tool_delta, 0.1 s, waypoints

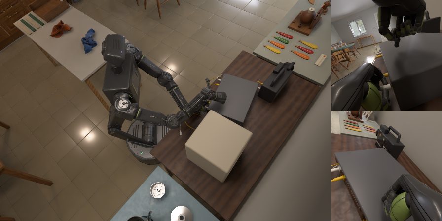R 205 1376 827, -1 97 24, 100 0 3, 0, tips 21 44 80, 17 47 124, 6 44 75, -10 41 66, -22 39 60. L 119 1470 811, 48 88 7, -41 29 -87, 0, tips 13 -37 105, 19 -56 108, 6 -45 63, -10 -44 56, -23 -41 51. Base. Camera 1501, -12 87 48, 99 14 0

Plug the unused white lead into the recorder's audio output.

R499501501500500500500t501501501i500501500m500500500r500500500l500500501 L500498499500500500501t508475481i506525479m500500500r500500500l501500499 B500500500
